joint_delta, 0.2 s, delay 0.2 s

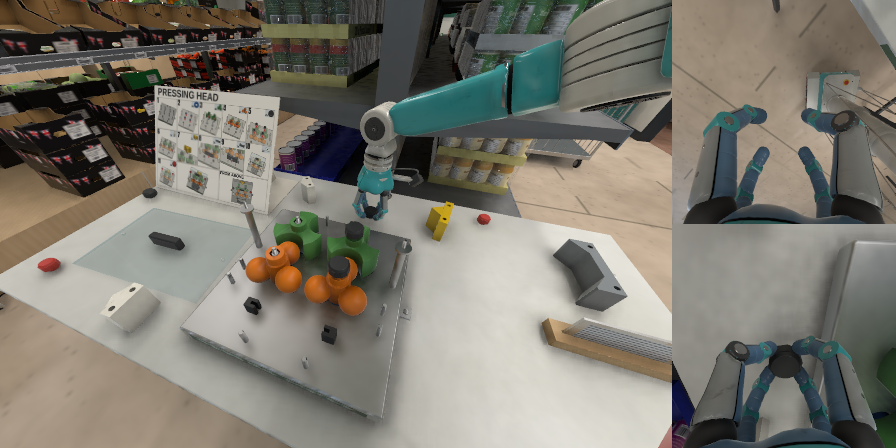R joints 52 38 -69 58 72 -67 -62, 520 -306 864, 0 0 -100, -4 100 0, 29, tips 0 -20 123, 21 0 123, 0 22 123, -21 0 122. L joints 21 96 -49 132 -106 63 0, 272 421 1014, 1 0 -100, 67 -74 1, 54, tips 0 34 123, 33 0 123, 0 -34 123, -33 0 123. Torso joints 621. Base. Head -25 42. Camera 152 -35 1223, 67 -31 -67, -42 -91 0

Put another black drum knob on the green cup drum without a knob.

R537528474597514466382485t500518491i476500487m500474486r525500487 L500500500500500499500501t500499500i500500500m500500500r500500500 B500500500 E500500
